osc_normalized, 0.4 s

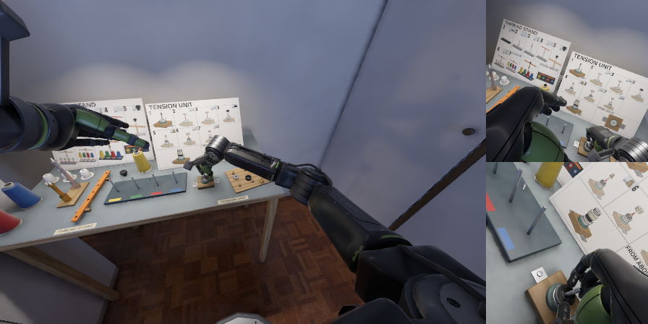R 623 -28 34, 0 0 -100, 91 42 -1, 12, tips 17 27 106, 18 64 107, 6 44 64, -10 43 57, -22 41 52. L 464 104 349, 35 -66 -66, -87 -50 4, 96, tips 15 12 123, 21 -106 124, 4 -106 125, -13 -107 122, -28 -104 102. Camera 105 -26 522, 73 -24 -63, -31 -95 0

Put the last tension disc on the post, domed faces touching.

[0.000, 0.000, 0.000, 0.000, 0.000, 0.000, 0.63, 0.002, -0.037, 0.005, -0.004, 0.054, 0.010, 0.000, 0.000, 0.000, 0.000, 0.000, 0.000, 0.000, 0.000, 0.000, 0.000, 0.000, 0.000, 0.000, 0.000, 0.000, -1.00, 0.000, 0.000, 0.000, 0.000, 0.000, 0.000, 0.000, 0.000, 0.000, 0.000, 0.000, 0.000, 0.000, 0.000, 0.000]
